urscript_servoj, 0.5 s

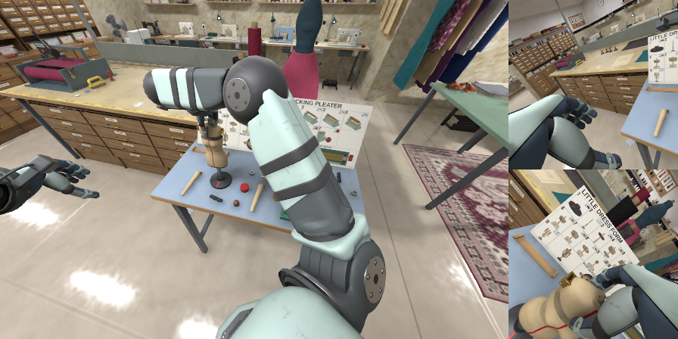R joints 139 5 20 68 67 -31 12, 600 -307 281, -1 -2 -100, 50 -87 1, 42, tips 12 12 104, 20 66 105, 6 66 105, -9 36 46. L joints 167 10 26 111 7 -10 20, 522 39 339, 12 -43 -89, -99 -1 -13, 58, tips 13 -4 104, 18 -75 105, 3 -75 106, -11 -75 102. Torso joints 733. Base. Head -44 46. Camera 113 -56 617, 50 -48 -72, -69 -72 0
servoj([2.4243, 0.0857, 0.3463, 1.1908, 1.1620, -0.5415, 0.2129]) # right
rq_move(123) # right
set_thumb([0.012, 0.012, 0.104]) # right
set_index([0.020, 0.066, 0.105]) # right
set_middle([0.006, 0.066, 0.105]) # right
set_ring([-0.009, 0.036, 0.046]) # right
servoj([2.9185, 0.1744, 0.4456, 1.9434, 0.1244, -0.1715, 0.3427]) # left
rq_move(70) # left
set_thumb([0.013, -0.004, 0.104]) # left
set_index([0.018, -0.075, 0.105]) # left
set_middle([0.003, -0.075, 0.106]) # left
set_ring([-0.011, -0.075, 0.102]) # left
set_torso([0.733])
set_base([0.000, 0.000, 0.0000])
set_head([-0.7676, 0.7993])

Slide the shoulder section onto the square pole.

servoj([2.4070, 0.1059, 0.3628, 1.2343, 1.1463, -0.4946, 0.2557]) # right
rq_move(170) # right
set_thumb([0.012, 0.023, 0.103]) # right
set_index([0.019, 0.062, 0.105]) # right
set_middle([0.006, 0.061, 0.104]) # right
set_ring([-0.009, 0.037, 0.046]) # right
servoj([2.9174, 0.1735, 0.4459, 1.9420, 0.1244, -0.1718, 0.3429]) # left
set_middle([0.003, -0.076, 0.106]) # left
set_base([0.000, 0.000, -0.0001])
